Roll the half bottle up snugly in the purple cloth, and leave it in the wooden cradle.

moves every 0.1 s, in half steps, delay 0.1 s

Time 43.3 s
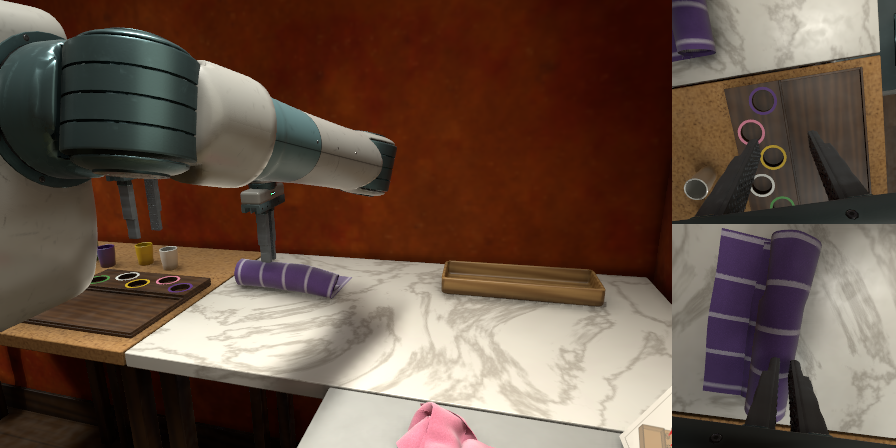C515 R458586504500600501469501405012e512522438 L392565494500600500469500405060e310476485

R488498462
hold
hold
hold
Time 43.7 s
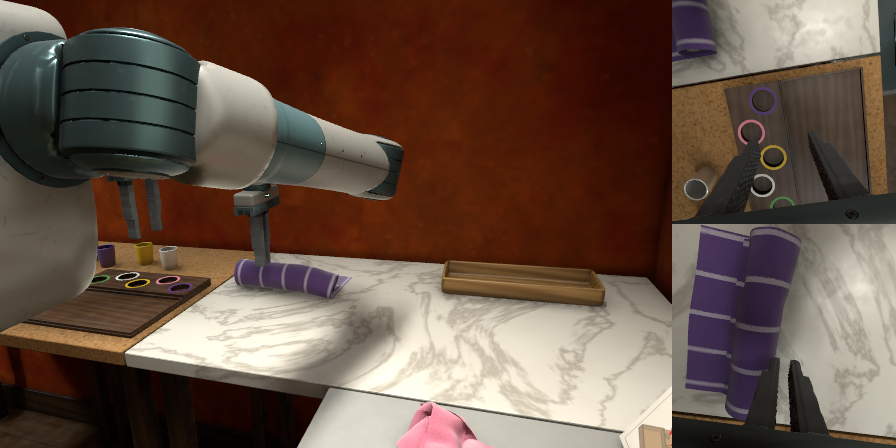C515 R456586498500600500469500405012e514524436 L392565495500600500469500405060e310476485

hold
hold
hold
hold
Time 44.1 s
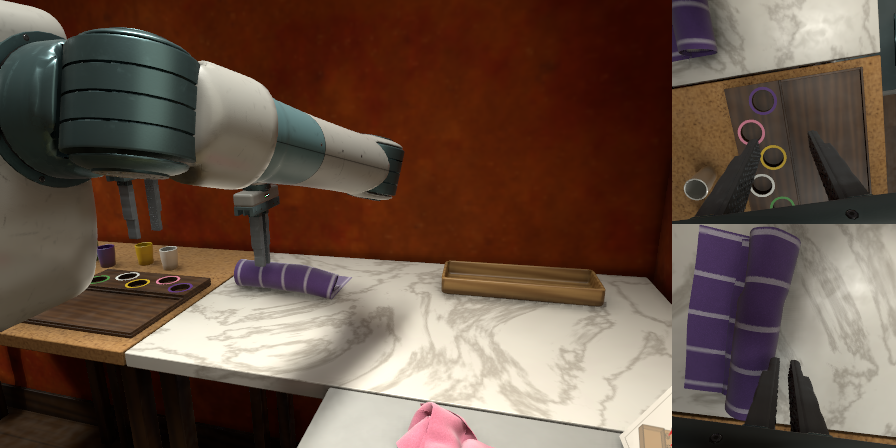C515 R456586498500600500469500405012e514524436 L392565495500600500469500405060e310476485

R502498498
hold
R504498497
hold
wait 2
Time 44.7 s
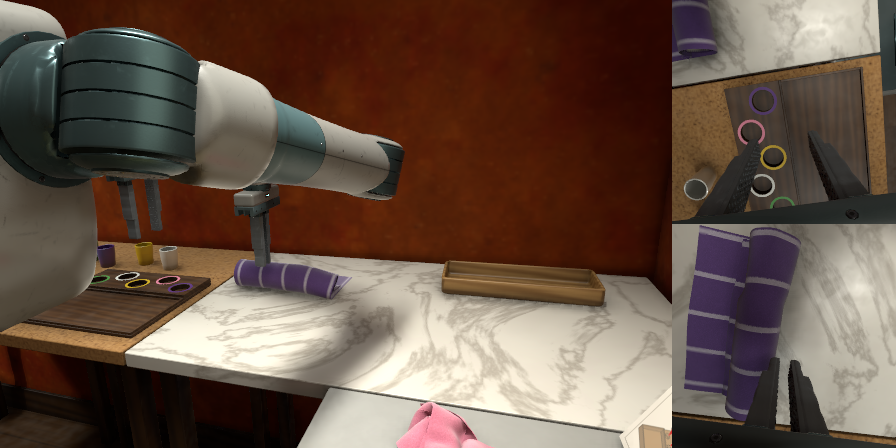C515 R456586498500600500469500405012e515524436 L392565495500600500469500405060e310476485

hold
R503496504507500496500
R504492511515500495526e508490498
R508488519525500491500
R513486524533502489540
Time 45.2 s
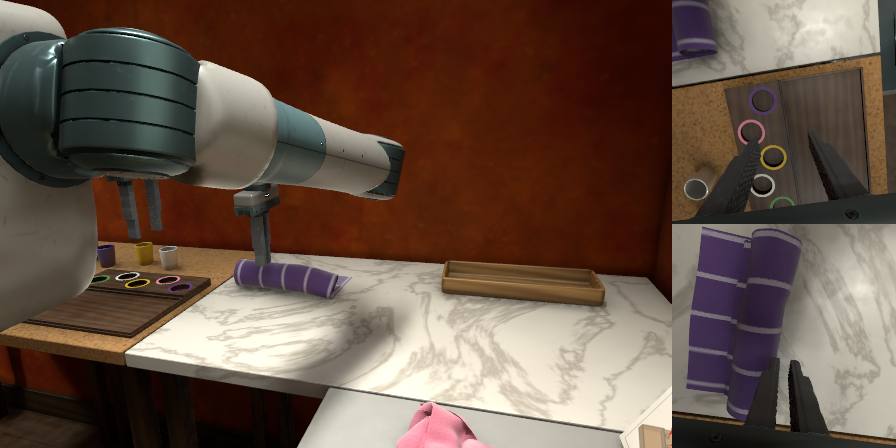C515 R456586498501600502469502405021e515523436 L392565495500600500469500405060e310476485

R514492520536502489534
R515502513536502489518
R516508507536502489500
R515514505534502489506
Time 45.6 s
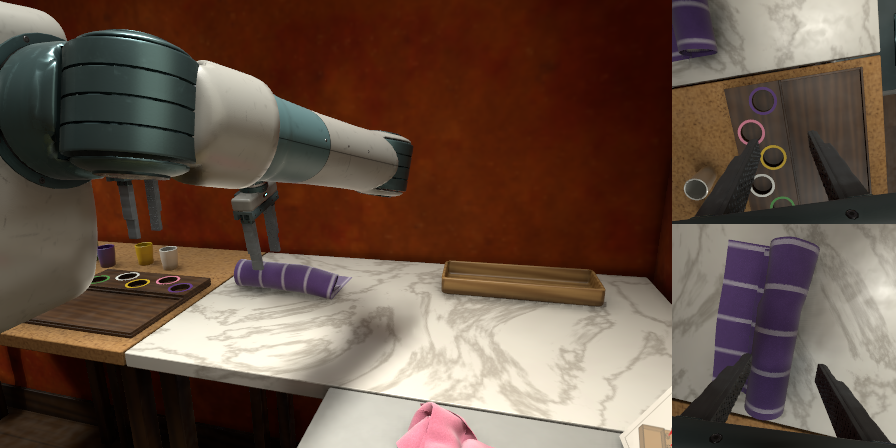C515 R458585502507598519468521407079e519522434 L392565495500600500469500405060e310476485

R514522507531502490500
R515534511523502491500
R511544516 L500498498
R510552520508500498494
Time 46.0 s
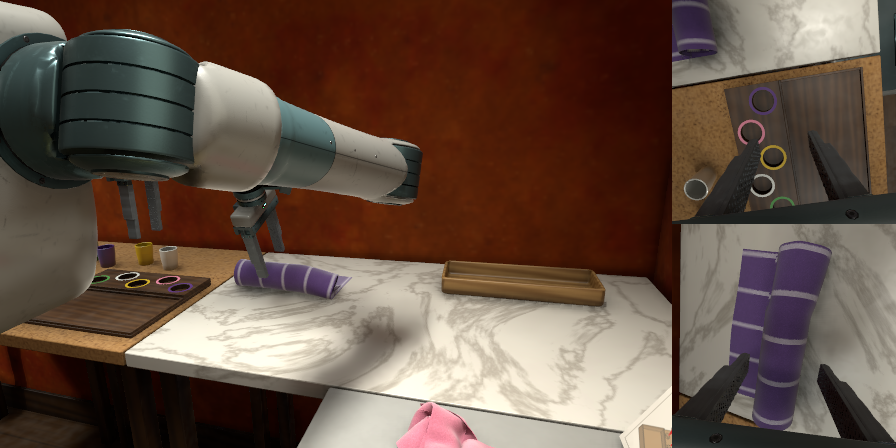C515 R461588503513593535469537413085e521526431 L392565495500600500469500405060e310476485

R510552520
R508548519
R507534513
hold
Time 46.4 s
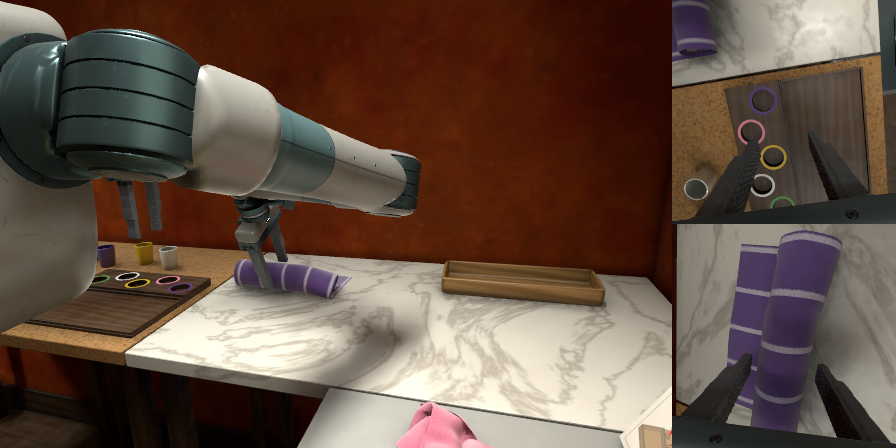C515 R462596506514592538469540414079e521530430 L392565495500600500469500405060e310476485

hold
R500500498500500500489
hold
hold
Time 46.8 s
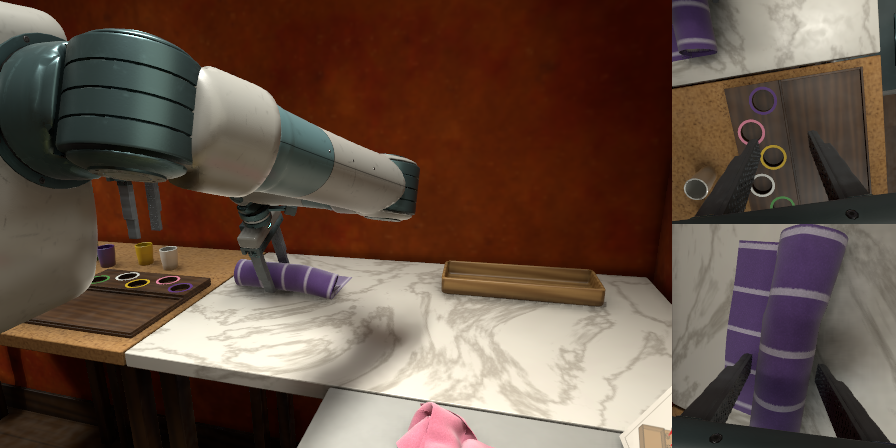C515 R462598508513591538469540414077e520532429 L392565495500600500469500405060e310476485

hold
R502498498500500500460
R501498496500500500460
R499498496500500500490
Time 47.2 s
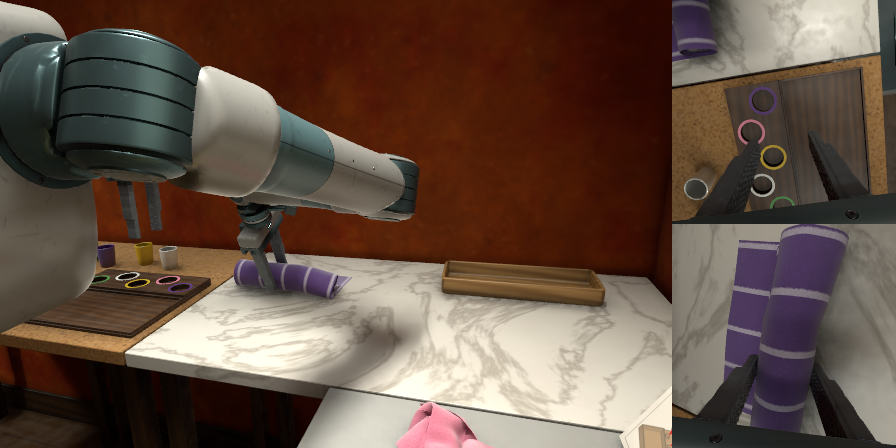C515 R462598508513592538469540414063e520531430 L392565495500600500469500405060e310476485

R498498492496500501490
R498496488490500502490
R496496482481500506500
R493498475471500510500
R492498469464498513500
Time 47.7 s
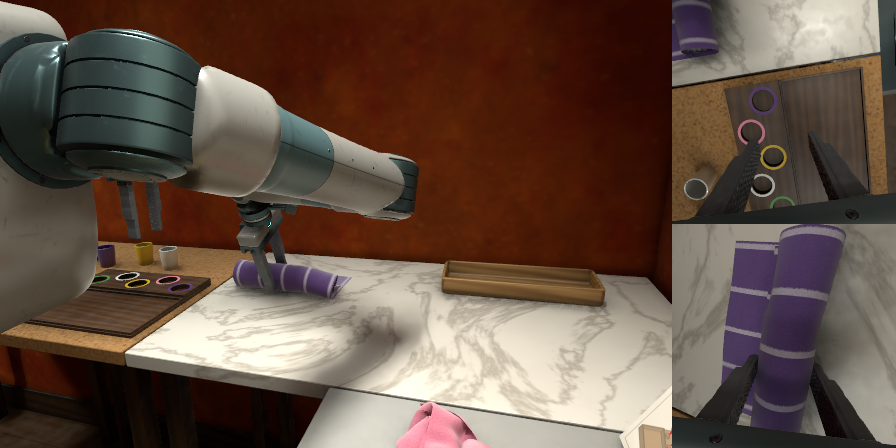C515 R462598506513593534469536412063e520531430 L392565495500600500469500405060e310476485

R489498466458498515500
R488498462456498515500
R486498462454498515500
R486498460454498515500
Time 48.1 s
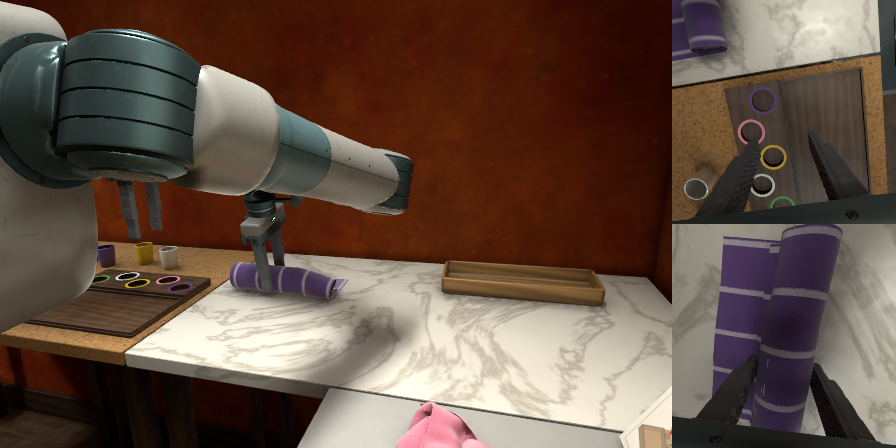C515 R461598502505599514468515407063e518529432 L392565495500600500469500405060e310476485

R488496460454498515500e464494526
R488496460454498515500e460496526
R488496460454500515500e457498527
R486496462456500515500
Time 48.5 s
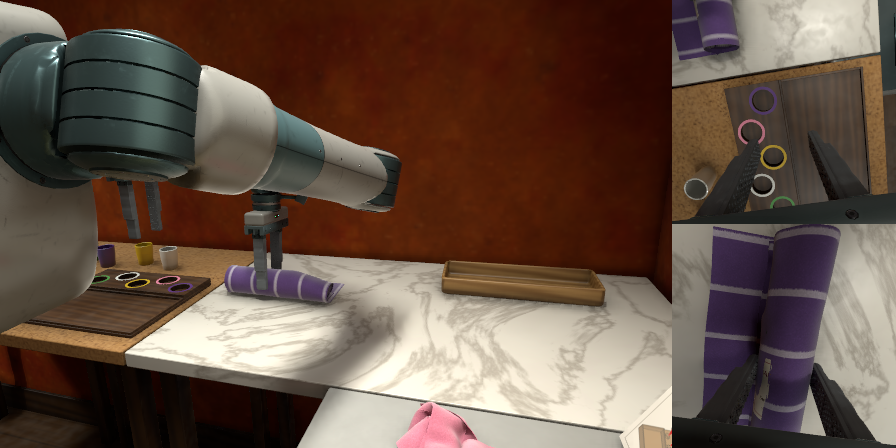C515 R459598496497599488468488406063e513529436 L392565495500600500469500405060e310476485

R487496466460498514500
R490496471469498510500
R493498477477498509500
hold
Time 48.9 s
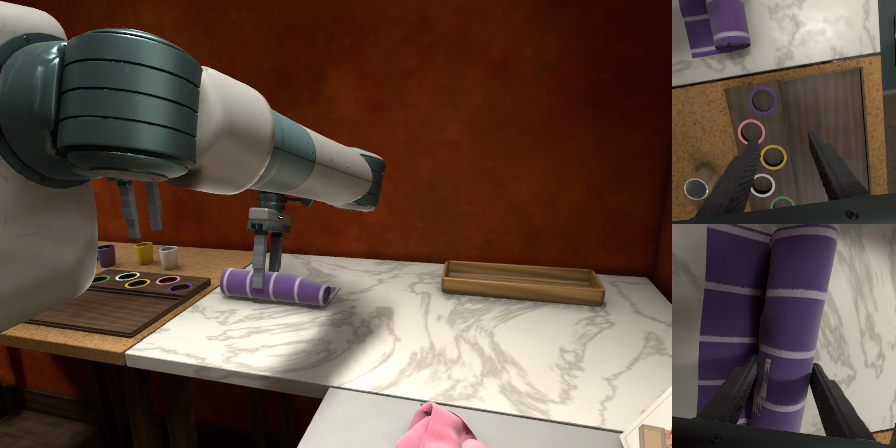C515 R457598491489594467471465411063e506529439 L392565495500600500469500405060e310476485

R498498490493500504514
R501498494496500501500
hold
R502498498
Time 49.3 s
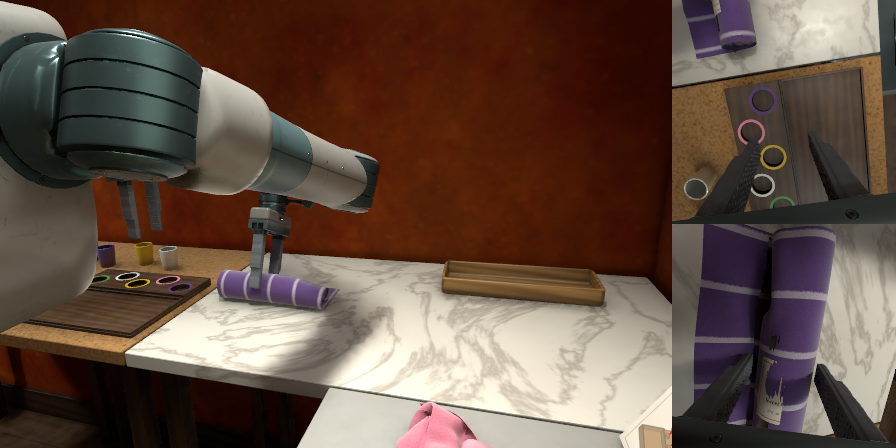C515 R456598490487591461472459413077e505530440 L392565495500600500469500405060e310476485

R502496500
R503480505
R505460513
R506440519504500499500
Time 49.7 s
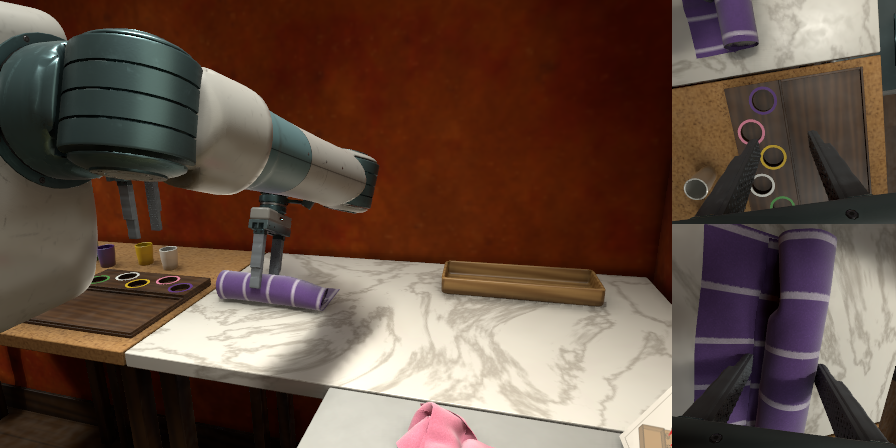C515 R457598490488591461472459413077e504529440 L392565495500600500469500405060e310476485

R506430519509500496496
R500438508521500492500
R493450493533500489482
R486462482542500487500e563480469
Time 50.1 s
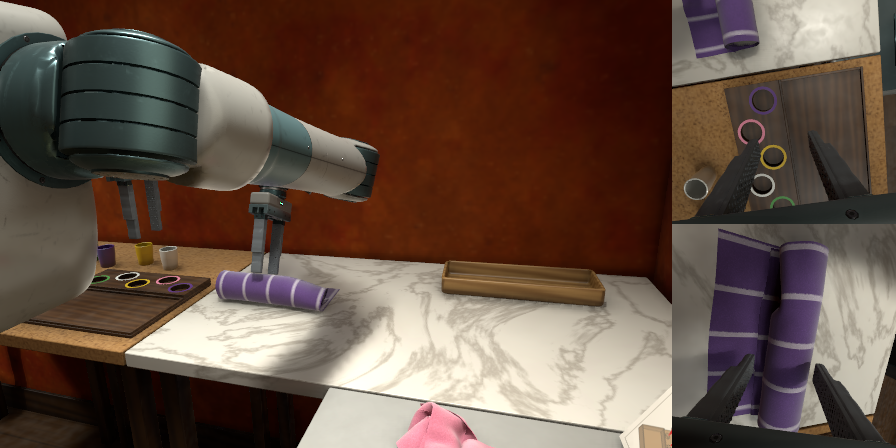C515 R457589493489593465471463412073e505524441 L392565495500600500469500405060e310476485

R483468475546500487482
R482476471546500487500
R481486467540500488484
R483502469529500492500
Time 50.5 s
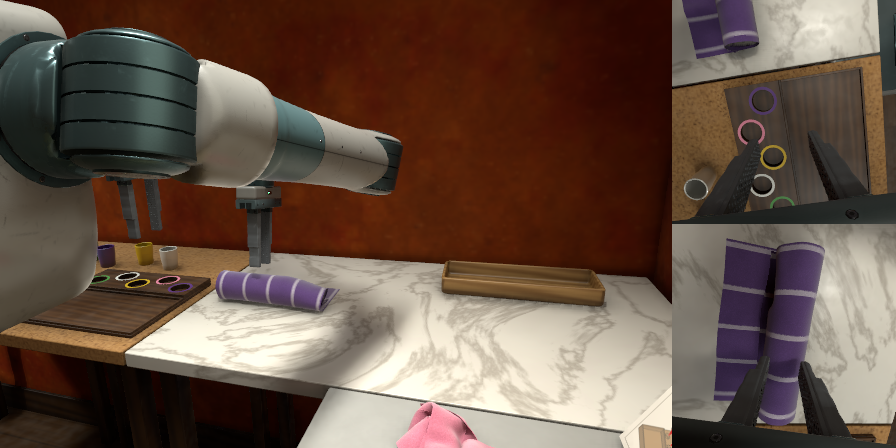C515 R455584490496599487469486406037e515522436 L392565495500600500469500405060e310476485

R486516472
R492520481
R496514489502500500500
hold
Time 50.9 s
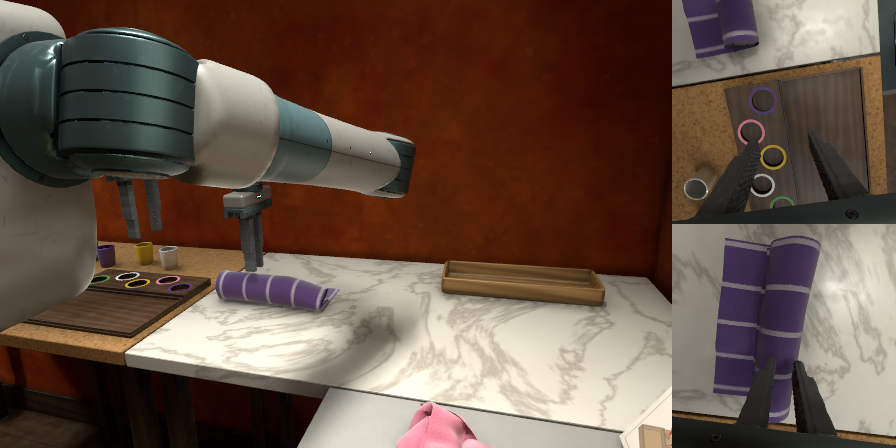C515 R453585486500600500469500405021e519523433 L392565495500600500469500405060e310476485

hold
hold
R501496496506500499500
R502494498513500495517
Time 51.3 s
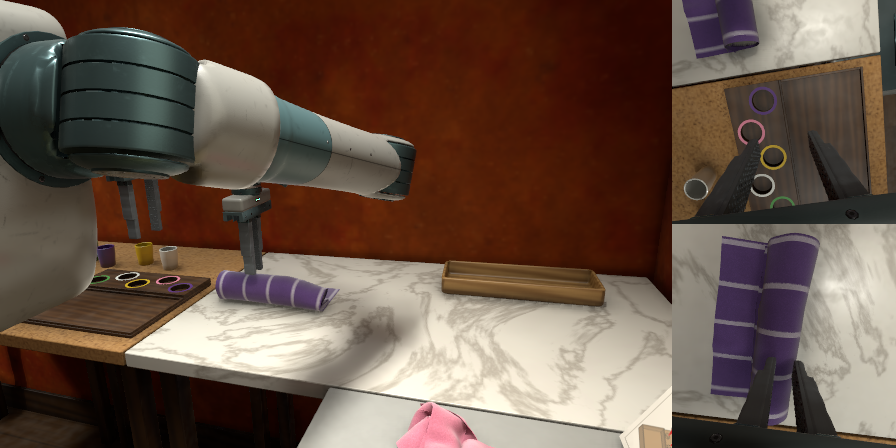C515 R453586486500600500469500405021e519524433 L392565495500600500469500405060e310476485

R502490498525500491500
R502488498534500489540
R503492493538500488540
R504498491538500488540
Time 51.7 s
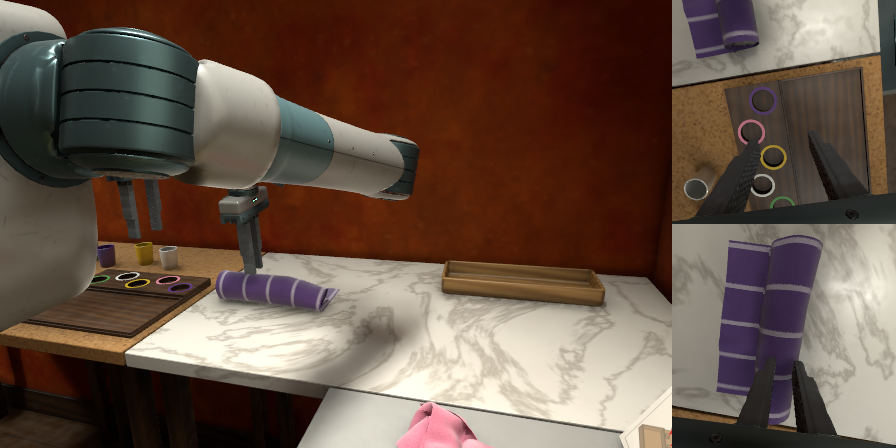C515 R453585486504599510469510406021e521523432 L392565495500600500469500405060e310476485

R504506487536500489524
R504508487534500489519
R504510487534500489500
R505512487534500489504
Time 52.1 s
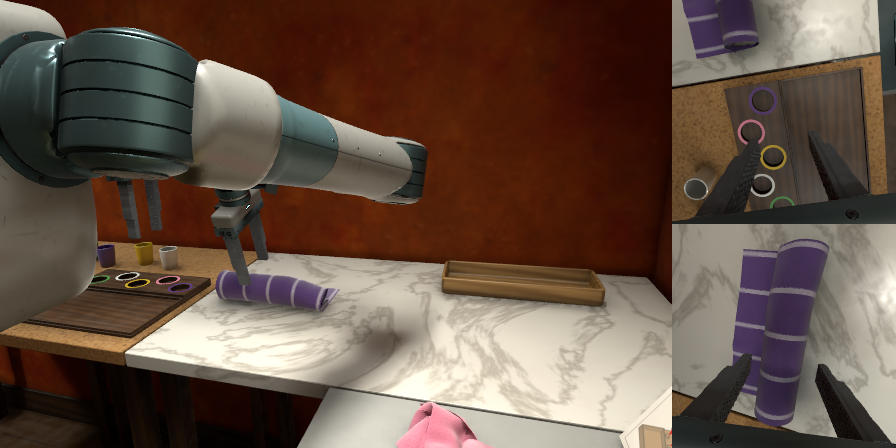C515 R454585485510595529470531410080e524525429 L392565495500600500469500405060e310476485

R507520494529500490500e506520489
R509530502523500491500
R509540514515500495500
R510546520508500498493
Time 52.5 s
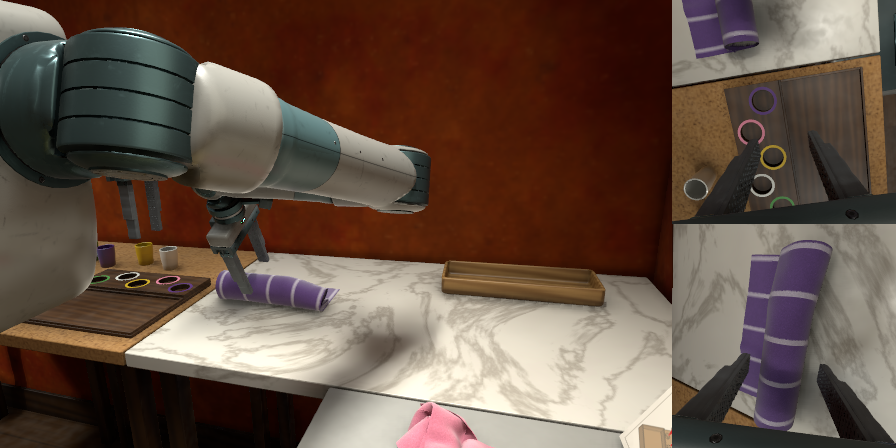C515 R454588484515588544472547416084e525528427 L392565495500600500469500405060e310476485

R511548524
R511544522502500500484
R507532515
hold
